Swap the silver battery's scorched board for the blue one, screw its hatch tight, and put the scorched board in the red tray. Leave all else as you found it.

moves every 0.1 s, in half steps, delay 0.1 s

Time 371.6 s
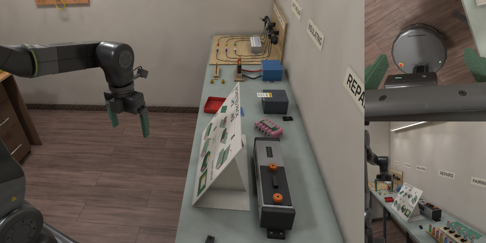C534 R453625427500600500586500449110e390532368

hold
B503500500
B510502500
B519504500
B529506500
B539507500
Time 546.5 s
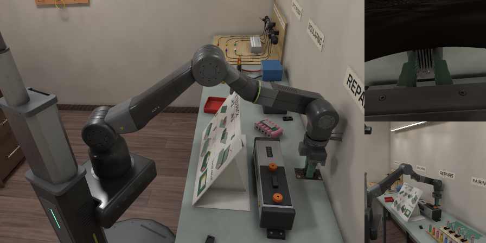C534 R597681429500600499484499401021e513584451

R494424585500478500500
R492452612500472500500
R494478627500468500500
R492492631500466500500
R491500630500466500500
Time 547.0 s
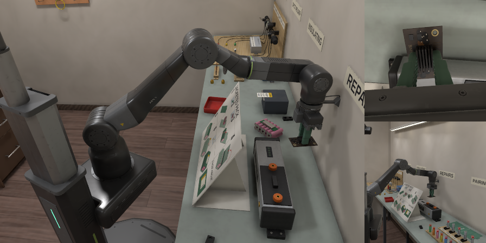C534 R596661453500600499506499400021e507575463

R488500630500466500500
R484498629503464500500
R477498627503464500500
R467498626500464500500
R457498624500464500500
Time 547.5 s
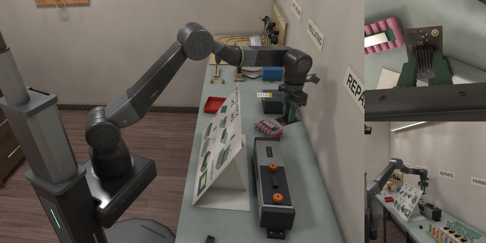C534 R593661484500600500534500406021e504575479

R446496618500462500500
R437496613501462499500
R427496608501464499500
R420498604501464501500
R412498598501466501500
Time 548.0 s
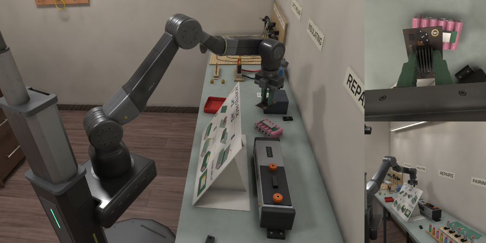C534 R580661516500600500564499423021e494570494

R406498593500466500500
R402496588500466500500
R402498588501466501500
R402500588501466501500
R405504586500466500500
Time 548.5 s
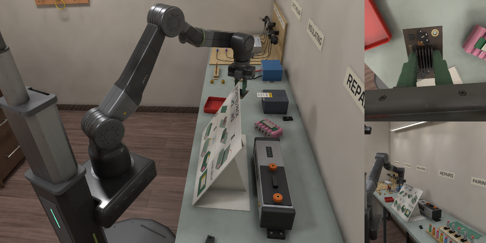C534 R557661542500600500585500447021e480563504

R419526572500472500500
R439550552500480500500
R466562528501488501500
R486556508
R497532500
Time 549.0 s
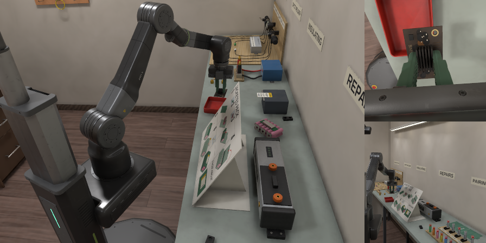C534 R536670561500600499596500471021e472564514

R499510499
hold
R499498499
R497500503
R489512517
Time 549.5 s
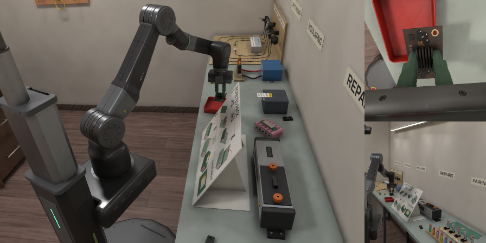C534 R536675561500600500596500471021e473566515

R477528534
R476540538
R480546534
R489548520
R493548507
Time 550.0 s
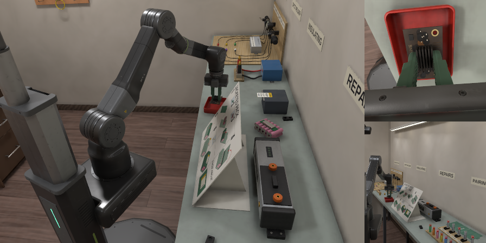C534 R532683569500600500596500471021e473571521

R497544500
R499540499
R499524499
R499508499
hold
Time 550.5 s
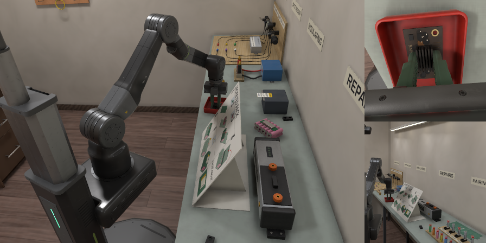C534 R531694570500600500596500471021e475577525

hold
R499500499500498500519
hold
hold
hold
hold
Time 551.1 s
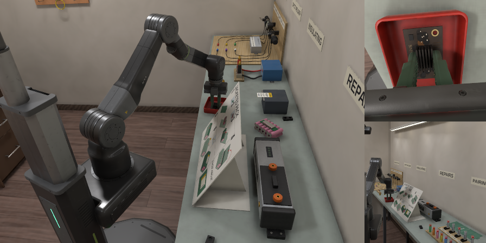C534 R531694570500600500596500471021e475577525

hold
R499486499
R499466499
R499448499501500499540
R499438499
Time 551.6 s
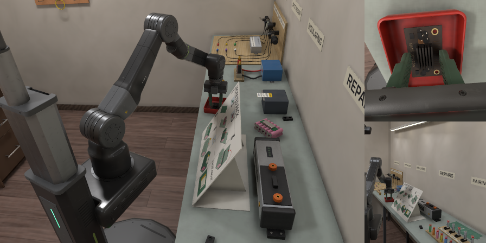C534 R531692570500600500596500471040e474575524

R499428501
R499416501
R499418499
R497432497
R499456499
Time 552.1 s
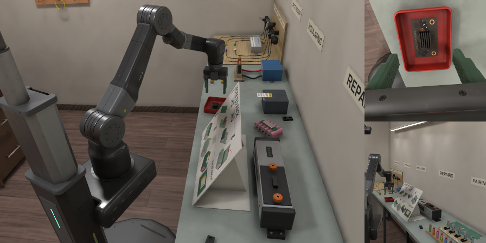C534 R531672570500600500596500472080e470566518

R499480499
R499494499
hold
hold
hold
